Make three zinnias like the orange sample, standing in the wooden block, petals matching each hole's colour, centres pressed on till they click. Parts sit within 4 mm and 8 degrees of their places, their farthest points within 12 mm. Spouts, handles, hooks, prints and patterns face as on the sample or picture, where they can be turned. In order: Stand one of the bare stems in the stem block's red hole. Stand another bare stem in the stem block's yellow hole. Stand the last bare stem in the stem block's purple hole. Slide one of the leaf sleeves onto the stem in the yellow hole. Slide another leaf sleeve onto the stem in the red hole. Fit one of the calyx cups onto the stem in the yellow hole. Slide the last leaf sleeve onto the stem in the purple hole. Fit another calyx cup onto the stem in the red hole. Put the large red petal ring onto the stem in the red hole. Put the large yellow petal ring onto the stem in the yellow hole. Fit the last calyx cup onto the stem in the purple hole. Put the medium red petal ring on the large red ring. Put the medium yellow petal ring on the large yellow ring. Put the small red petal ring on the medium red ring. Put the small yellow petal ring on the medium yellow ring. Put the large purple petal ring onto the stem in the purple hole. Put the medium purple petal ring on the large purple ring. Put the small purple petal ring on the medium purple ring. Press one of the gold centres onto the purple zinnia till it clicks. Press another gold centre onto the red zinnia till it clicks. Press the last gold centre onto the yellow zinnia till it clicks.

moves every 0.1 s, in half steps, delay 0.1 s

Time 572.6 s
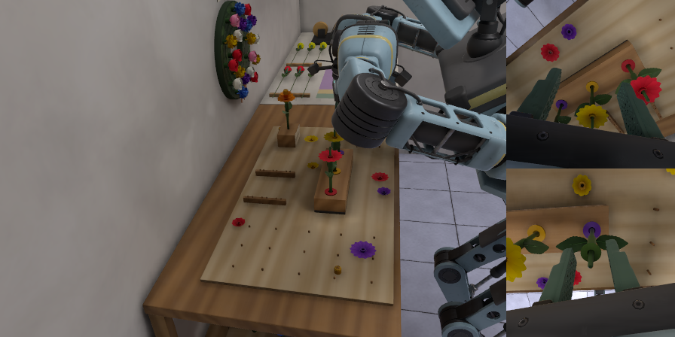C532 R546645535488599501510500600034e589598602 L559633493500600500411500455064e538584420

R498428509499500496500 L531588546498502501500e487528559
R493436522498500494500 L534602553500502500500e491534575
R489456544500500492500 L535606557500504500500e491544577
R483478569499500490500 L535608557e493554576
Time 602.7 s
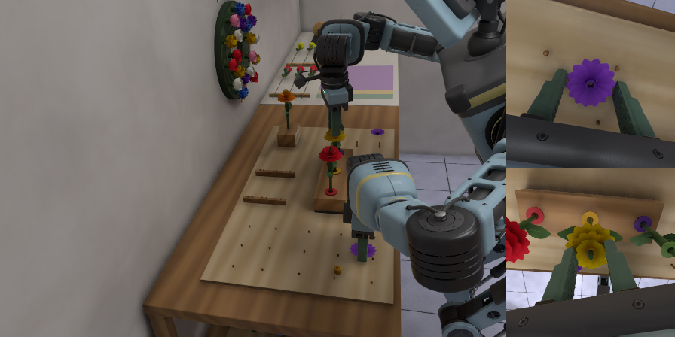C532 R540642511500600500495500600031e574598579 L545684443500600500473500404051e556615367

hold
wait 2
R500500500500500500533 L501484502
R500498500e502492501 L499462502
R500484500 L499430504500502500500
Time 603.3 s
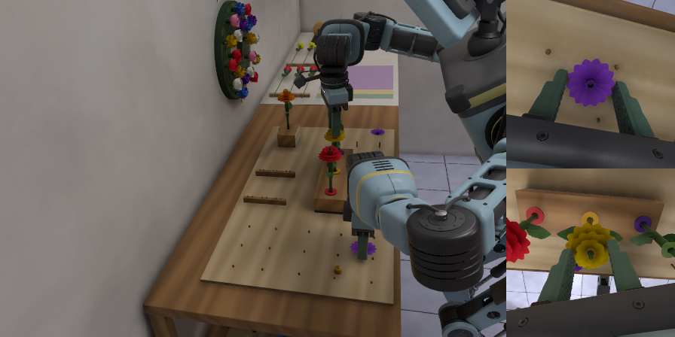C532 R540642511500600500495500600051e574597579 L545680443500600500473500404051e556613367

R503468503 L499404511499504498500
R515454519500502500500e502488501 L499386527499506498500e485446522
R527446539500504500500e526474535 L497380544500508500500e473436538
R541456562498506501500e540472560 L496386565500508500500e462436561
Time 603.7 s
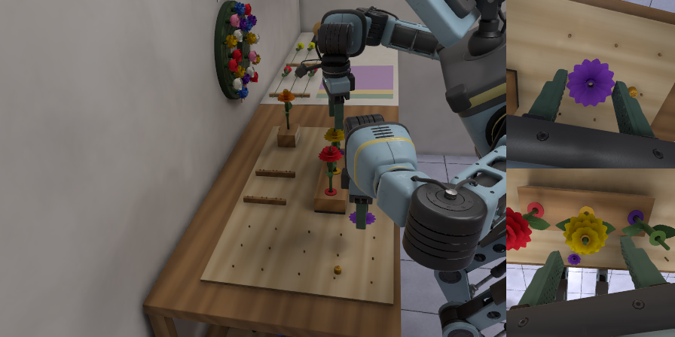C532 R543633515500600500497500600064e577593583 L544657449500600500469500405051e553602371

R551472578500508500500e549486576 L495398582500508500500e455440582
R559504590500510500500e556510589 L493416599498508501500e452442599
R564536595499512498500e566528594 L492432612500510500500e455446613
R565556597499512498500e574538592 L491450624500510500500e461456622
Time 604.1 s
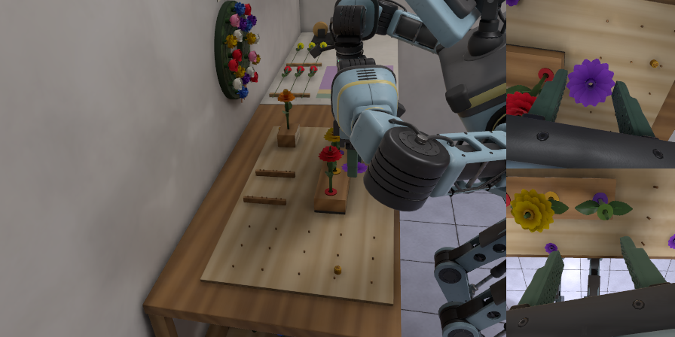C532 R555633534499600500504500600064e589594602 L543637470500600500462500407051e543589392

R562566593500514500500e580544587 L490464629500510500500e469468628
R561572590499514498500e586548577 L491474631500510500500e478476630
R560574586499514498500e592548569 L491482631502508499500e488484629
R557578584502514499500e599546561 L489490631502508499500e498490629
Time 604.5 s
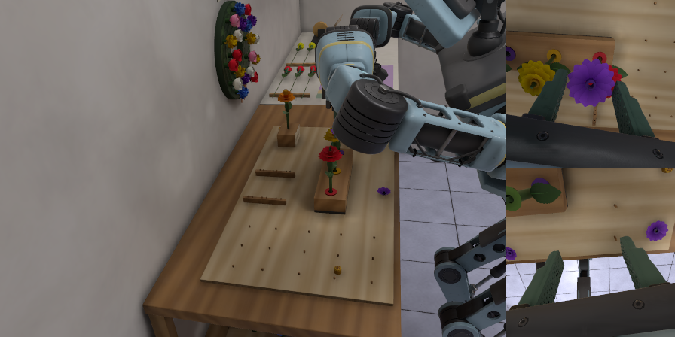C532 R569648554500600499515501599064e609604619 L541631498501600500456500410051e538583421

R557580584502512499500 L490496629501508502500
R557580582500512500500 L490504614501506502500
R554580579500510500500 L491516591
R544572567500508500500 L492524556502502501500
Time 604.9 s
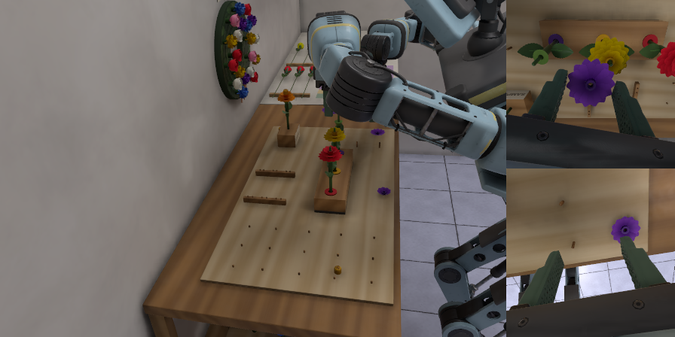C532 R581666572500600500524500597064e633614629 L540631523501600499452500412051e541584446

R534562551500506500500 L494526526
R520548528 L496516509
R509534512502502499500 L499506502500502500500
R503518503
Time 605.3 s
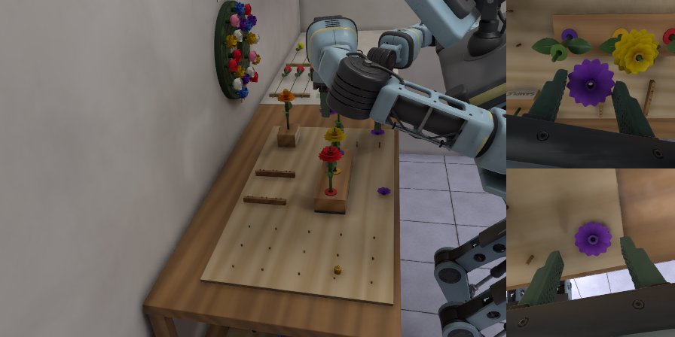C532 R586676579500600500526501596064e644617630 L539635527500600500451500413051e541586450

hold
L499500498
hold
hold
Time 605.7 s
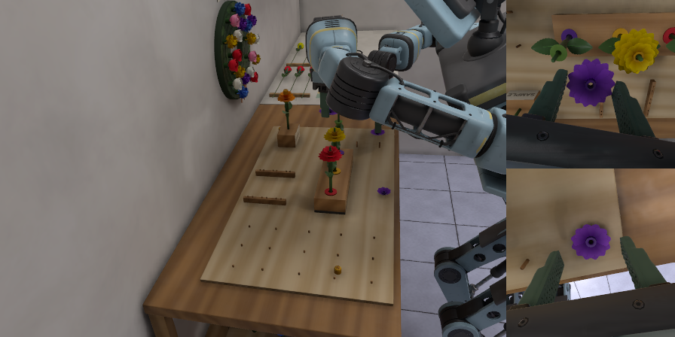C532 R586678580500600500527500596064e644618630 L539635527500600500451500413051e541586450

R498508501500500500489 L507500511
R497516503 L518500520
R499520502 L526502528
R501520502 L529504532
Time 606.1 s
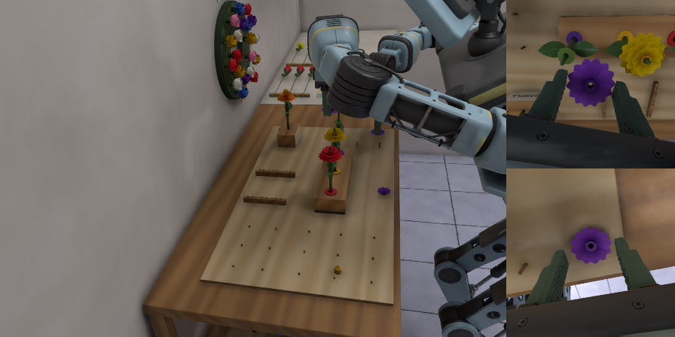C532 R586681580500600500527500596053e644619630 L543635531500600500451500413051e542586454

R500518500 L526506528
R500512500 L520508522
R500506500 L511512512
L503512505
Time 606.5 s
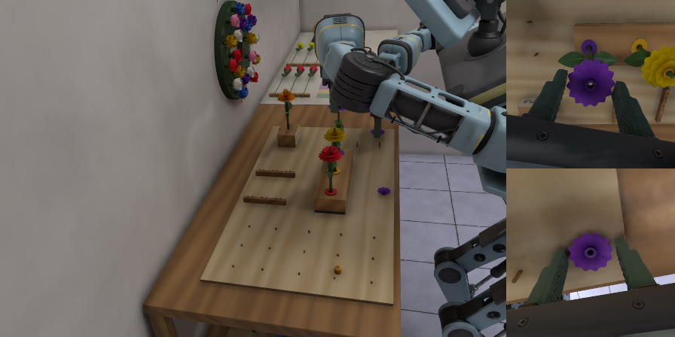C532 R586683580500600500527500596053e644619630 L547637535500600500451500413051e544587458

L501512504
L499510502
L498510501
L500508500e501494498
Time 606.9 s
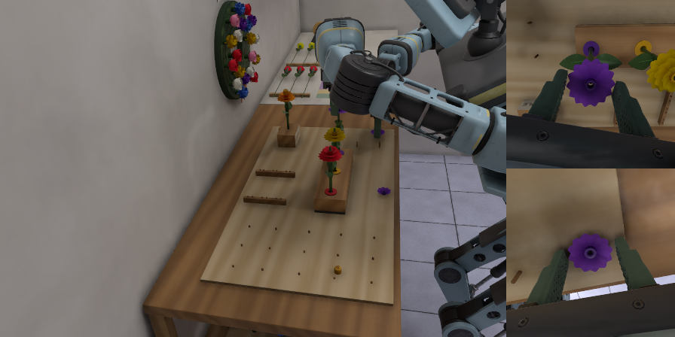C532 R586684580500600500527500596053e644619630 L547639536500600500451500413051e543588459

Le501494498
L500502500
hold
hold
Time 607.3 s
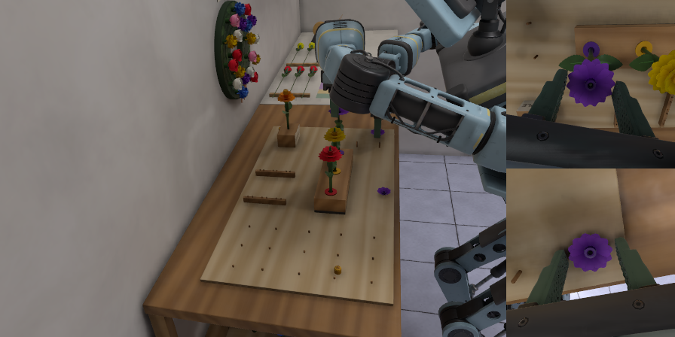C532 R586684580500600500527500596053e644619630 L547640536500600500451500413051e544588459

hold
R500500500500500500497 L500510500
L500520500
R498500501500500500497 L500526500
L500524500
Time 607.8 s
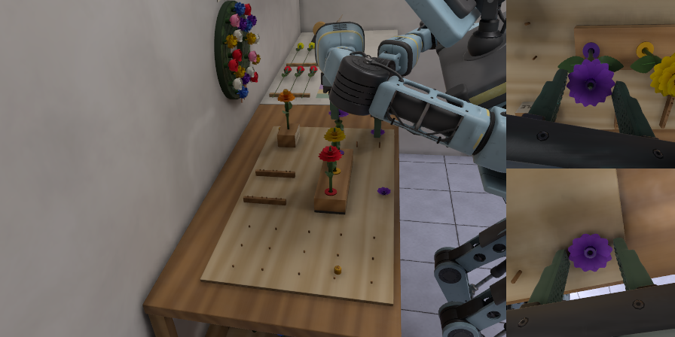C532 R586684580500600500527500596047e644619630 L547643536500600500451500413051e543590459

R500500500500500500497 L500518500
L500510500
R500500500500500500497
hold
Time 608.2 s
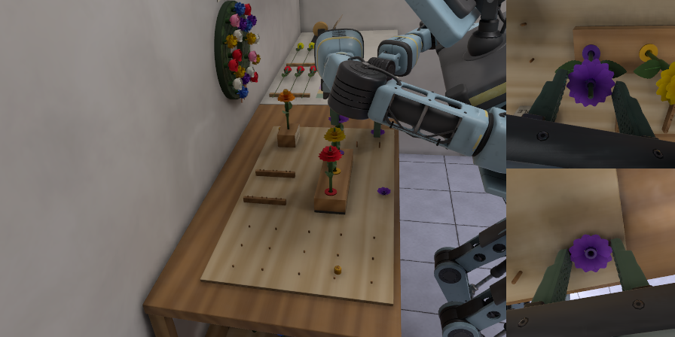C532 R586683580500600500527500596044e644619630 L547646536500600500451500413051e542591459

R500500500500500500497
hold
hold
hold
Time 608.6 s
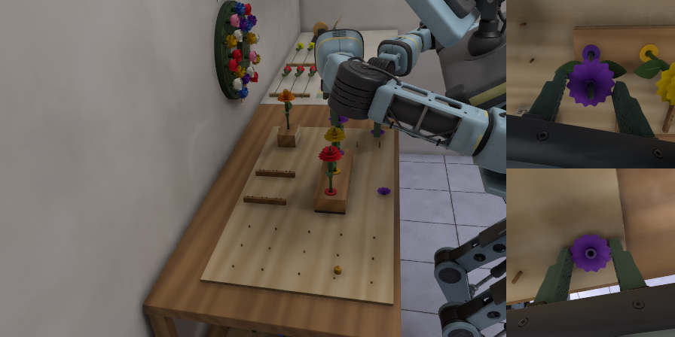C532 R586683580500600500527500596041e644619630 L547646536500600500451500413051e542591459

L500500500500500500520
hold
hold
hold
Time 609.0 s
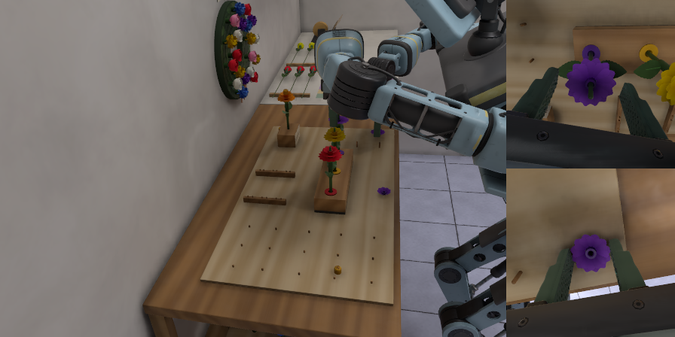C532 R586683580500600500527500596041e644619630 L547646536500600500451500413071e542591459

R500492500 L500492500
R500478500 L500478500
R496456491 L501462498
R487434481e475474500 L505448495
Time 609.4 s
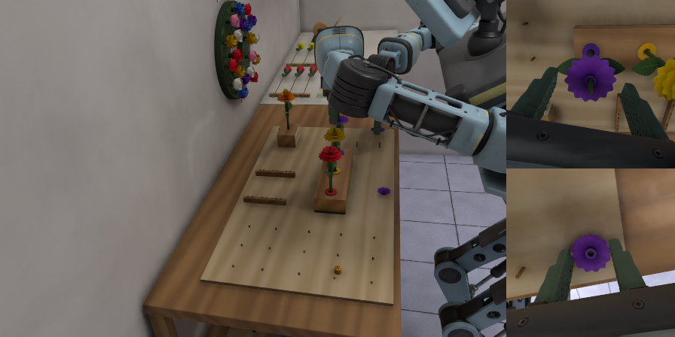C532 R585678579500600500527500596041e643618630 L547642536500600500451500413071e543589458

R472416466e450470497 L513448478500504500500
R460406450500502500500e425468489 L526462456500508500500e495470456
R455406437e408466481 L540482432500512500500
R449410433499502498500e399458470 L552504414500518500500
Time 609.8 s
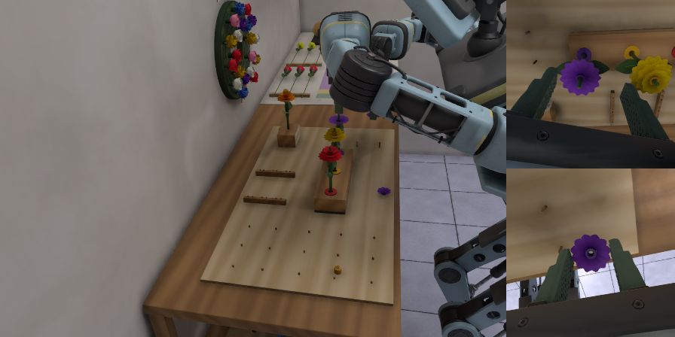C532 R578659569499600500528500596041e628611628 L553633527500600500446500416071e542583450

R446416429499504498500e399456460 L555530409500522500500
R443418426e403452453 L552554414500524500500
R442426422500502500500e407452444 L548578421498524499500
R440436419e411454434 L543590433498526499500
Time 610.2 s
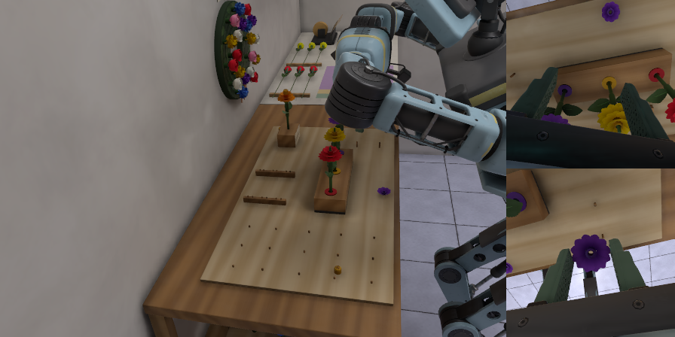C532 R566641553500600500530500595041e606600617 L564644508499600500432500427071e537586435

R441456422500502500500e421466434 L535600443499524498500
R447474431e437476442 L526606456500522500500
R459492447 L519602470500520500500
R474502465 L512588484499516498500
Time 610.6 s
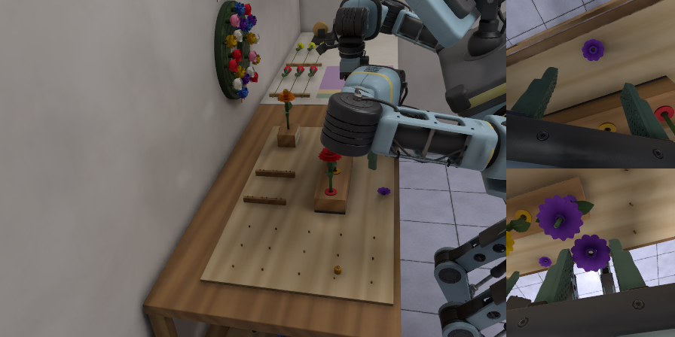C532 R555634539501600500531500595041e594595606 L570664498500600500421500438071e534595431

R485504483 L506568492499508498500
R494502493 L501546498500504500500
L500526500
hold
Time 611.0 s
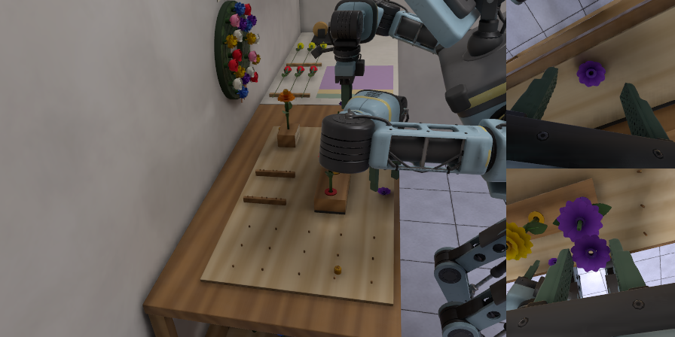C532 R552635535500600500531500595041e589594601 L571678497500600500418500443071e533606431

hold
hold
R488502501 L500508500500500500470
R477502500 L500516500
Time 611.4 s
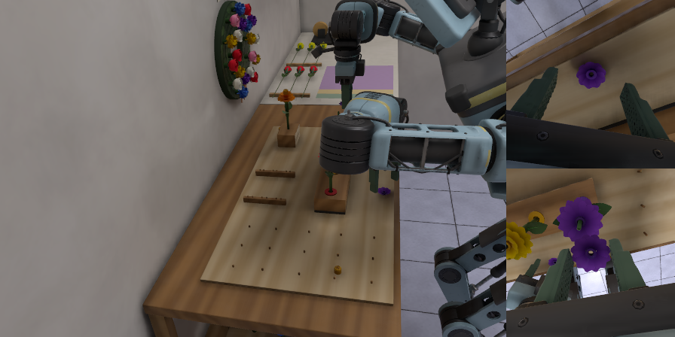C532 R552635536500600500531500595041e589595601 L571678497500600500418500443069e533606431

R471506499 L500520500
R471508501 L500520500
R482510501 L500516500
R494512500 L500512500
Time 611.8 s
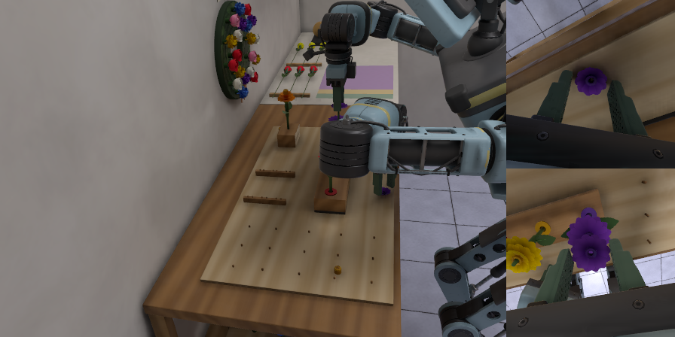C532 R546636536501600500531500595041e587596599 L571683497500600500418500443041e532609432

R499512498
R501510498
R502510499
R500510500
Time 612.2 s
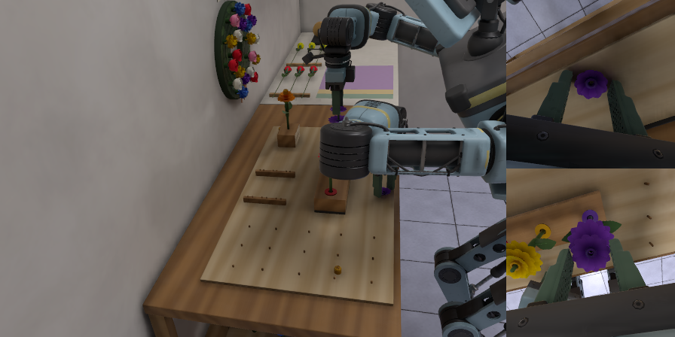C532 R546639535500600500530500595041e587597599 L571683497500600500418500443041e532610432

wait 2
R500500500
hold
R500502500 L500500500500500500497
R500516500
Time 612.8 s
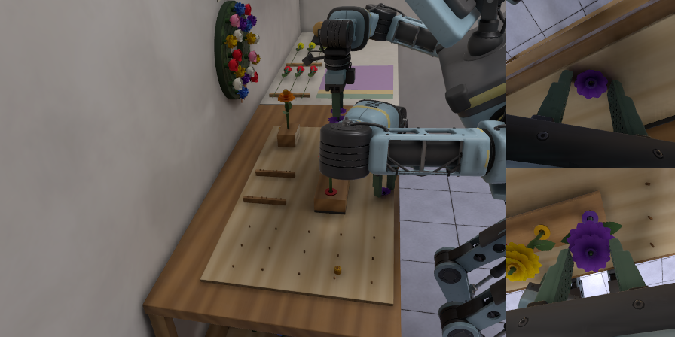C532 R546640535500600500530500595041e586598600 L571683497500600500418500443041e532609432

R500528500e501508504 L500500500500500500497
R501522502
R500510500 L500500500500500500497
R500504500
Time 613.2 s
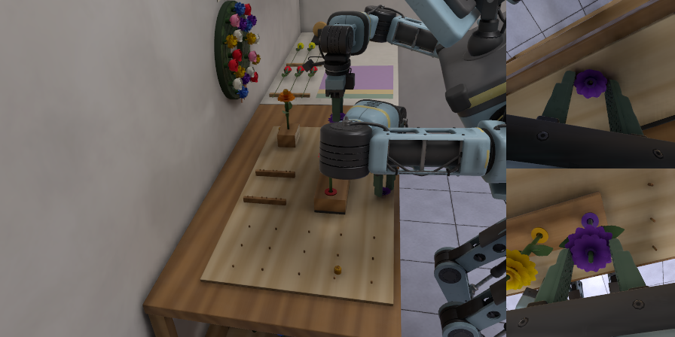C532 R546644535500600500531500595041e587599600 L571683497500600500418500443034e532609432

hold
L500500500500500500497
hold
hold
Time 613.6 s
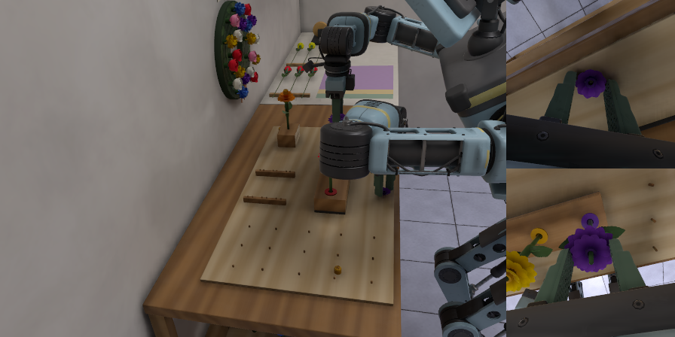C532 R546644535500600500530500595041e587599600 L571683497500600500418500443031e532609432

hold
hold
R500500500500500500517 L500486500
R500498500 L499466502500498500500
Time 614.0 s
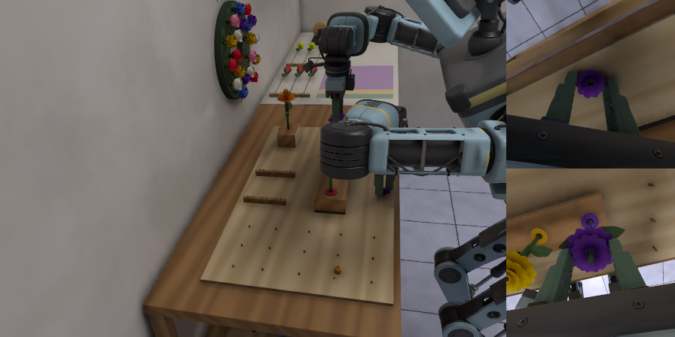C532 R546644535500600500531500595047e587599600 L571682497500600500418500443031e532609432

R500484500 L492440510500492500500
R499466502500502500500e499496498 L485418521500486500500e507446502
R493450512499508502500e509476502 L478400528500480500500
R484444527499514502500e517468508 L474390536500476500500
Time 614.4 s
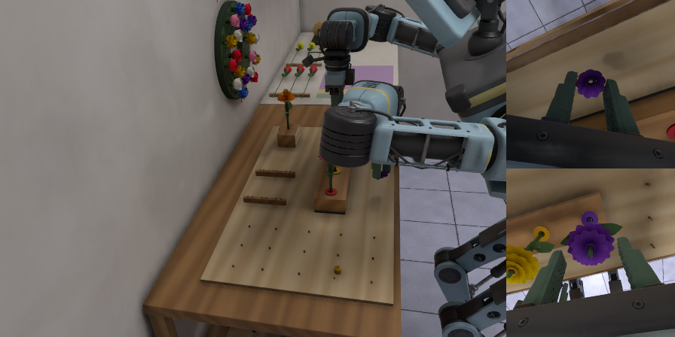C532 R545638537500600500533500594058e587597600 L568665501500600500424500435031e534598432

R469452554496526501500e521480515 L471388539500474500500
R455466580494536502500e522492521 L467392542500472500500
R446478595494542502500e525496524 L462400551500470500500
R444484595494546502500 L455410559500472500500
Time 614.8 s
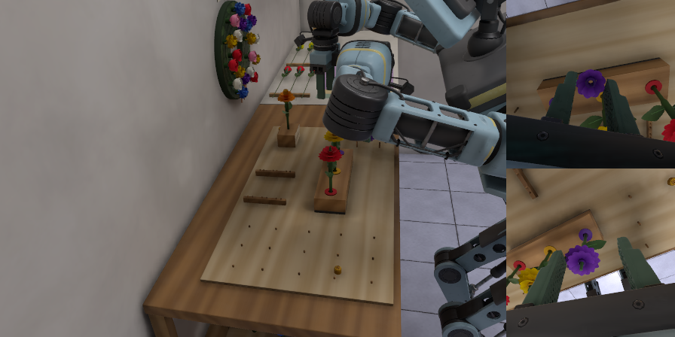C532 R536629552498600496555504583058e592594604 L560641510500600500439500421031e538586436

R446490595492550502500 L446434570500474500500
R446496595492552500500 L440460578500476500500
R446502593492554500500 L441490573500480500500
R445508591492554500500 L448510563501486502500
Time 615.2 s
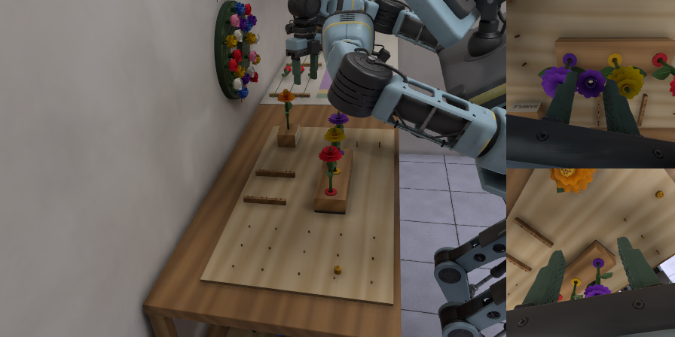C532 R524628573496599491583509555058e594596607 L548631526501600500455500411031e542584449

R447522588491554498500e493508496 L464516545501490502500
R451536583491554498500 L478514528
R455554574491554498500 L489510513501498502500
R459572564491554496500
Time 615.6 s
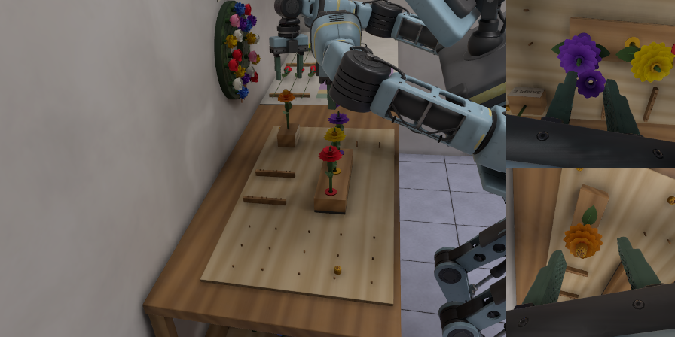C532 R513635591493599485598509516058e592599606 L543634533500600500459500409031e543586456

R466586552490552494500
R473598538491548496500
R482606525493546496500e499548502
R490608517493544496500e502546506
